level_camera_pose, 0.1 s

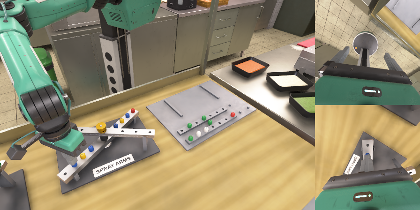R -242 473 309, 1 100 0, -93 1 37, 0. L 142 196 1020, 0 100 -1, -56 0 -83, 110. Base. Camera 549, 1 65 76, 100 -1 0
R440618327501600500407501537000 L535549505500600499444500417110 B500500500

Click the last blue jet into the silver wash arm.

R439622328501600500407501537000
